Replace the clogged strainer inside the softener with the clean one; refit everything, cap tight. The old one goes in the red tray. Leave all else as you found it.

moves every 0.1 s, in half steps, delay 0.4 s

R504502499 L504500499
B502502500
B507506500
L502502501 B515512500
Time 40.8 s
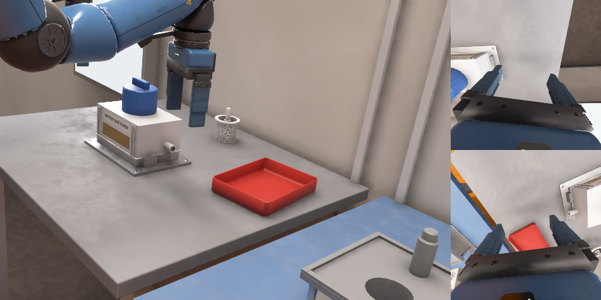C521 R490570474500600500453500588094e442529412 L415570568500600500453500588094e379534500

B521517500
B526521500
B529524500
B530525499
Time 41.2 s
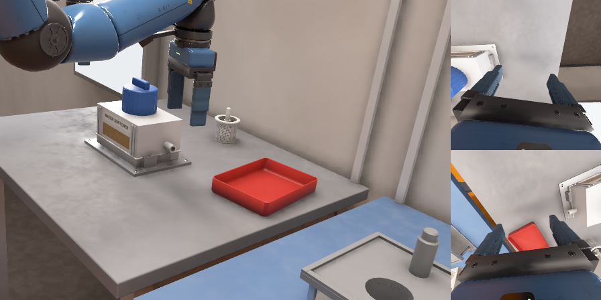C521 R491569477500600500453500588094e444529416 L416569571501600500453500588094e380534504

B528523499
B525520500
B520516500
B514510499
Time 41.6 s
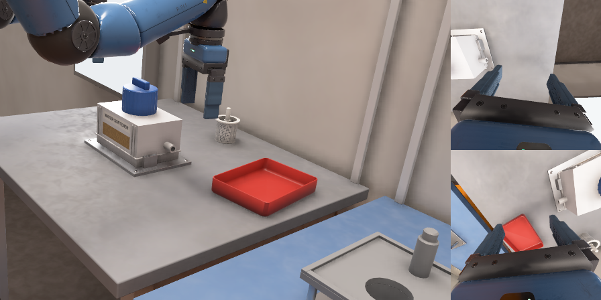C521 R498570493500600500453500588094e450528431 L423570587500600500453500588094e386534519

B507505499
hold
hold
hold
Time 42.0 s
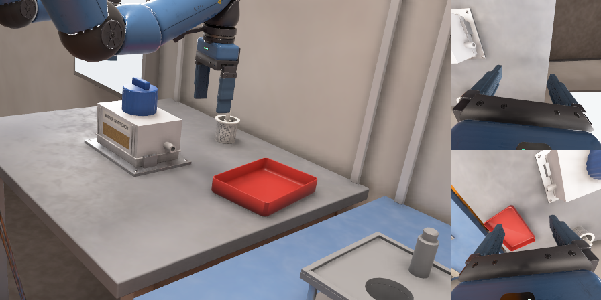C521 R503571503500600500453500588094e454528442 L428570598500600500453500588094e391534530

hold
R502502501
hold
hold
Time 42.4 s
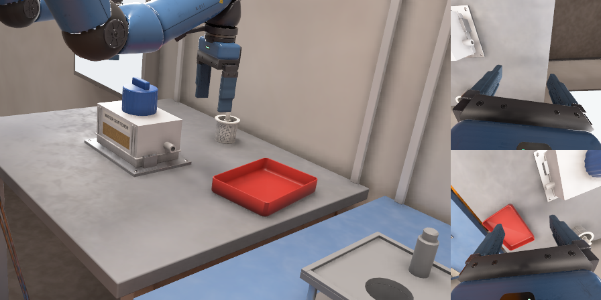C521 R502570503500600500453500588094e454528442 L427570598500600500453500588094e391534531

hold
hold
R492496502500508500500
R486494508500520500500
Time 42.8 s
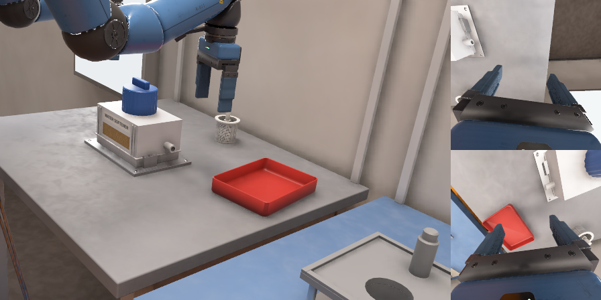C521 R503570504500600500453500588094e454528442 L428570598500600500453500588094e391534531

R474492518500540500500
R462488528500558500500
R448484536500576500500
R437482541502590499500
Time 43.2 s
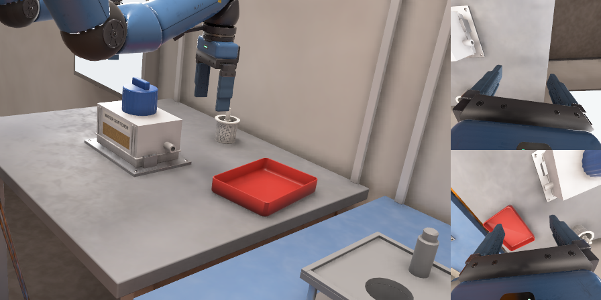C521 R501569505500600500459500591094e453528443 L428570598500600500453500588094e391534531

R431486543502596499500
R431490543501598502500
R434492544501598502500
R434496544500598500500
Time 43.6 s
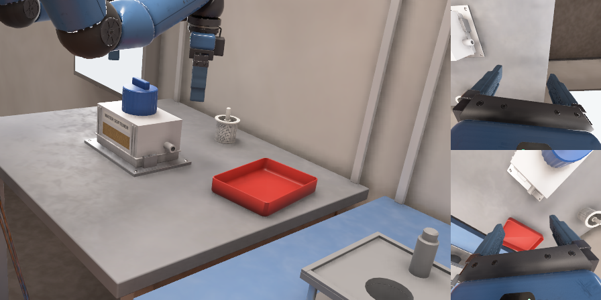C521 R490566512500600500514500599094e450528446 L428570598500600500453500588094e391534531

R434498544500598500500
R438498543502596501500
R444500537502584501500
R454500528500568500500
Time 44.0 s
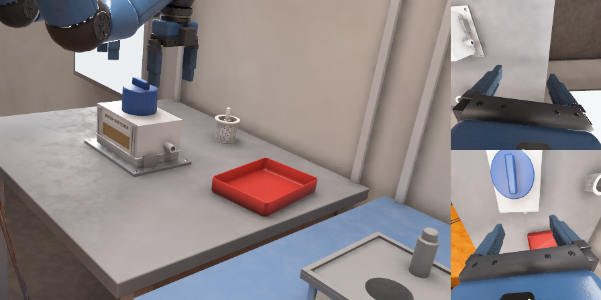C521 R475565522500600500577500563094e445527451 L428570598500600500453500588094e391534531

R468498520500546500500
R481498512500528500500
R493500504501514502500
hold
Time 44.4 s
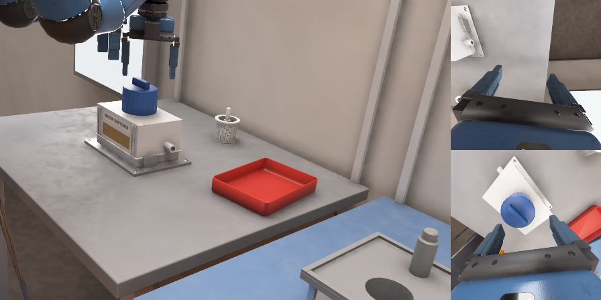C521 R463565530500600500600500505094e440525456 L428570598500600500453500588094e391534531

R500500500
hold
R500502500
R500516500
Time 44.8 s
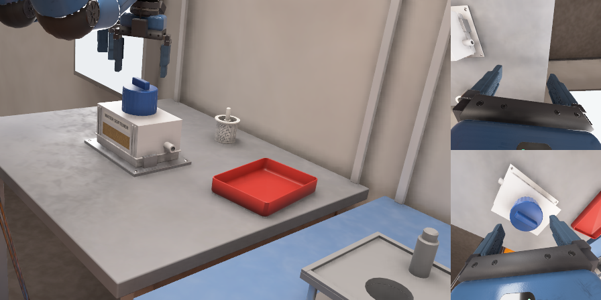C521 R460565532500600500600500491094e440524457 L428570598500600500453500588094e391534531

R500536500
R500560500
R502574499
R502564499
R500544500501498498476
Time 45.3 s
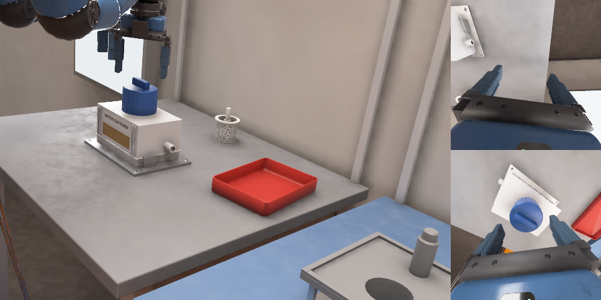C521 R460567532500600500600500492094e440525456 L428570598500600500453500588094e391534531

R498522501
hold
hold
hold
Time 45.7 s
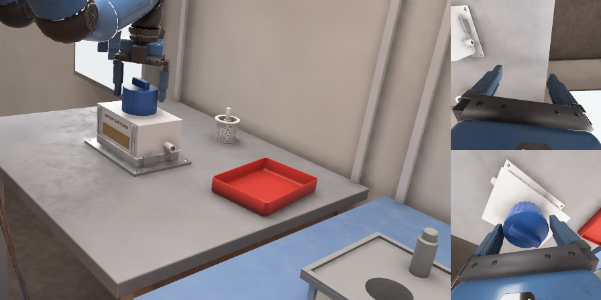C521 R461581532500600500600500492094e439526455 L428570598500600500453500588094e391534531

hold
R500498500500496500500
R500498500500476500500
R500498500500450500500
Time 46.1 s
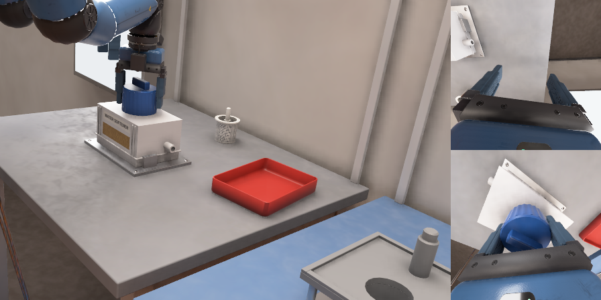C521 R461583532501600500600499493082e439526455 L428570598500600500453500588094e391534531

R500498500500418500500
R500498500500394500500
R500498500500386500500
R500498500498384501500
R500498500498384501500
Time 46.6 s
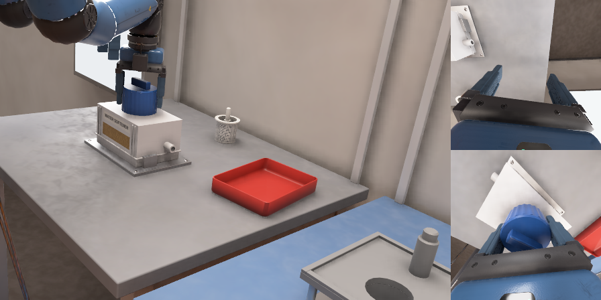C521 R461583532501600500598499518082e439526455 L428570598500600500453500588094e391534531

R500498500498386499500
R500498500499386498500
R500498500499386498500
R500498500499386498500
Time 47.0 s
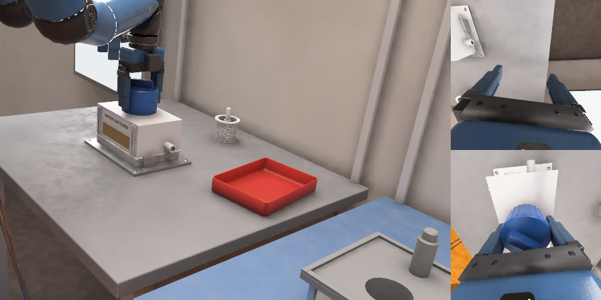C521 R461583532500600501550499587082e439526455 L428570598500600500453500588094e391534531

R500498500499386498500
R500498500499386498500
R500498500499386498500
R500498500499386498500
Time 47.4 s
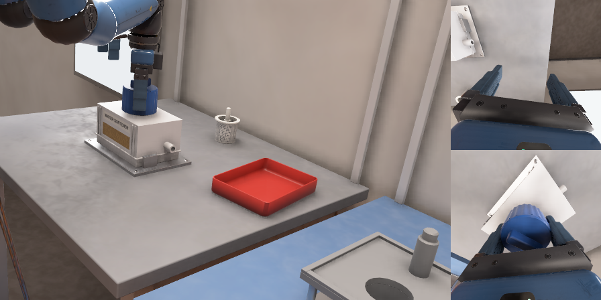C521 R460583532500600501466499594082e439526455 L428570598500600500453500588094e391534531

R500498500501384498500
R500498500501386498500
R500498500501386498500
R500498500501386498500
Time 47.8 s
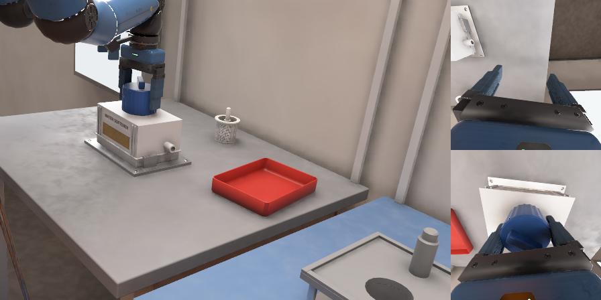C521 R460583532499600500406499534082e439526455 L428570598500600500453500588094e391534531

R500498500501386498500
R500498500501384498500
R500498500502386499500
R500498500502386499500
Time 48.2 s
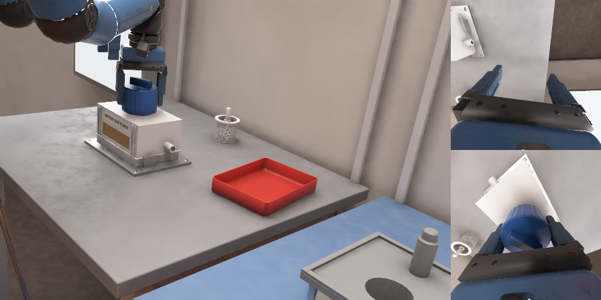C521 R461583532499600500414499450082e439525455 L428570598500600500453500588094e391534531

R500498500502386499500
R500498500502386499500
R498498501502386499500
R498498501502386499500
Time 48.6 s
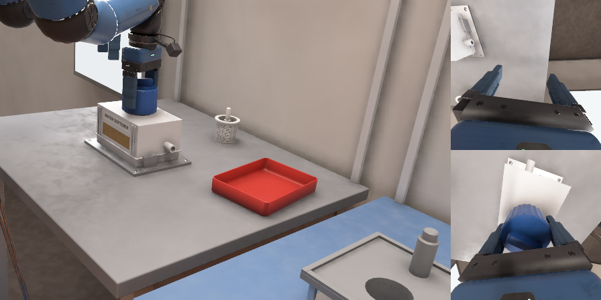C521 R461583532500600499483499401082e439525455 L428570598500600500453500588094e391534531

R500498500502392499514
R500498500500434500500
R500498500500478500500
hold
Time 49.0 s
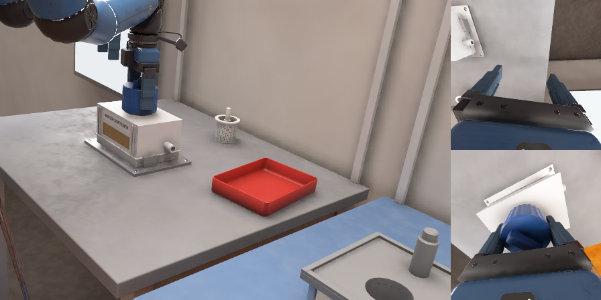C521 R461583532500600499565499424082e439526455 L428570598500600500453500588094e391534531

R500500500502508501500
R500500500502550501500
R499500498500594500500
R499500498500612500500
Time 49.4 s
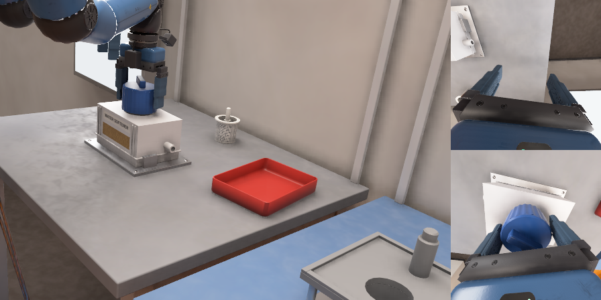C521 R461582532501600500590499456094e439525455 L428570598500600500453500588094e391534531

R498500501500614500500
R500500500500616500500
R500498500500616500500
R500498500500616500500
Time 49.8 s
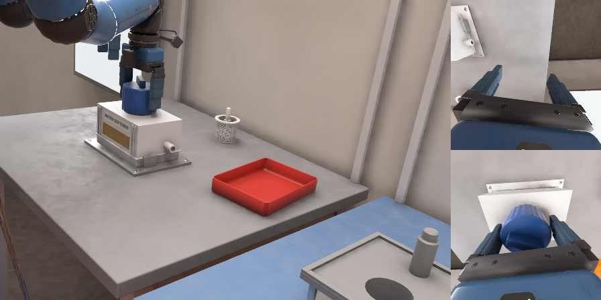C521 R461582532500600500559500419094e439526455 L428570598500600500453500588094e391534531

R500500500500616500500
R500500500500616500500
R500498500502616499500
R499498498502616499500
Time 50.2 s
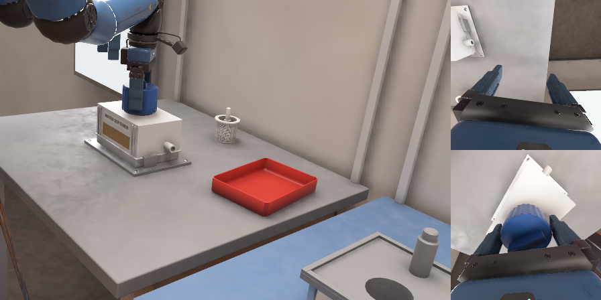C521 R461582532501600500475500403094e439526455 L428570598500600500453500588094e391534531

R499500498501614502500
R500500500501614502500
R500500500500608500476
R500500500500568500500
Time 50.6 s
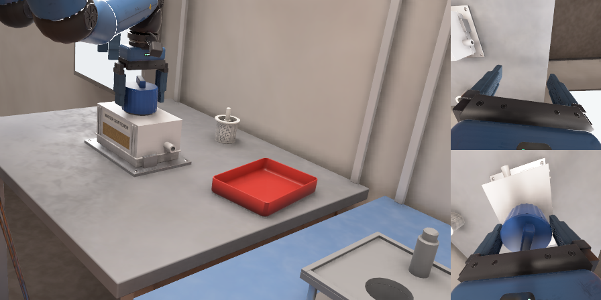C521 R461582532501600500409501458094e439526455 L428570598500600500453500588094e391534531

hold
hold
hold
hold
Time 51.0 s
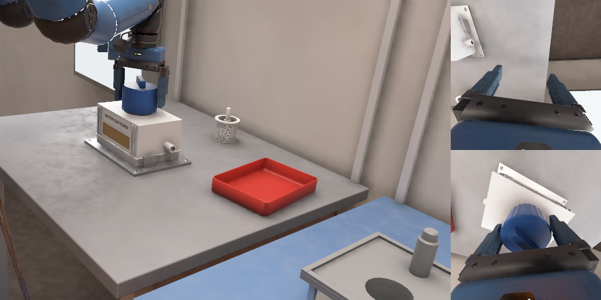C521 R461582532501600500407501537094e439526455 L428570598500600500453500588094e391534531

R500498500500492500500
R500498500500452500500
R500498500500406500500
R500498500500386500500
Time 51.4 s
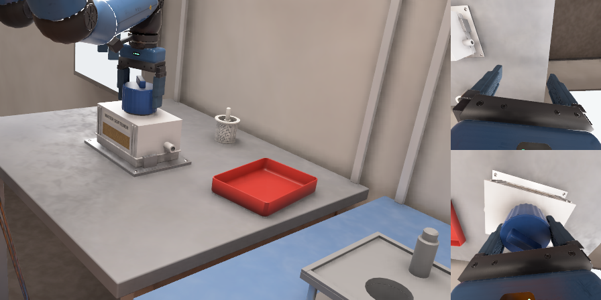C521 R461582532500600500409500541082e439526455 L428570598500600500453500588094e391534531

R500498500500386500500
R500498500500384500500
R500498500500384500500
R500498500499384498500
